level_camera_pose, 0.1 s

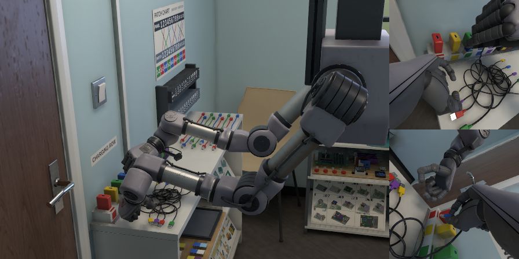R -233 679 1401, -59 79 -17, -25 -38 -89, 0, tips 19 40 124, 21 55 122, 5 34 76, -11 32 67, -26 33 61. L -176 739 1323, 47 70 53, 88 -31 -37, 13, tips 16 -27 108, 23 -66 110, 5 -44 74, -11 -40 66, -27 -37 59. Base. Camera 785, -1 34 94, 100 3 0
R442670600441579483475462411000t500500500i500500500m500500500r500500500l500500500 L456685581547570553588469463013t500500500i500500500m500500500r500500500l500500500 B500500500

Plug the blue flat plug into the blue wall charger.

R441669601441579484475464410000t506538477i498475486r500499501 Li500499500
